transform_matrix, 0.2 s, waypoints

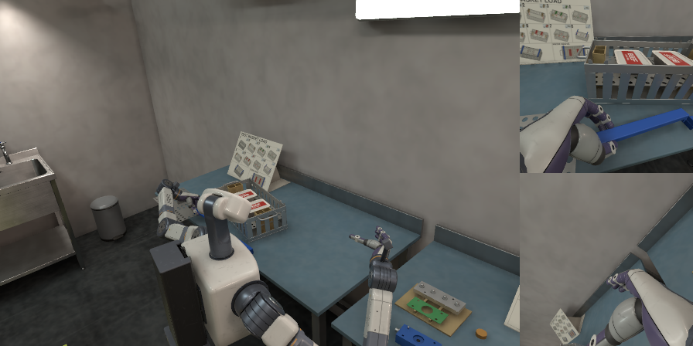R 534 -132 263, 3 100 6, 99 -3 -13, 96, tips 15 -12 123, 21 106 124, 4 106 125, -13 107 122, -28 104 102. L 205 752 50, 16 -59 -79, -96 -27 1, 17, tips 15 -30 125, 23 -62 125, 6 -62 125, -10 -43 56, -22 -42 50. Base. Camera -250 -949 1013, 40 82 -41, 88 -47 -9
right matrix: 0.131 0.991 0.035 0.534 -0.062 -0.027 0.998 -0.132 0.989 -0.133 0.058 0.263; gripper: 0.096; thumb: 0.015 -0.012 0.123; index: 0.021 0.106 0.124; middle: 0.004 0.106 0.125; ring: -0.013 0.107 0.122; little: -0.028 0.104 0.102
left matrix: 0.218 -0.963 0.157 0.205 -0.763 -0.269 -0.587 0.752 0.608 0.008 -0.794 0.050; gripper: 0.017; thumb: 0.015 -0.030 0.125; index: 0.023 -0.062 0.125; middle: 0.006 -0.062 0.125; ring: -0.010 -0.043 0.056; little: -0.022 -0.042 0.050
base: 0.000 0.000 0.000

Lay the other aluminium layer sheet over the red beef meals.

right matrix: 0.130 0.991 0.035 0.534 -0.061 -0.027 0.998 -0.133 0.990 -0.132 0.057 0.264
left matrix: 0.211 -0.965 0.152 0.206 -0.765 -0.260 -0.589 0.750 0.608 0.008 -0.794 0.031; gripper: 0.002; thumb: 0.017 -0.049 0.119; index: 0.022 -0.053 0.122; middle: 0.005 -0.053 0.121; ring: -0.011 -0.043 0.055
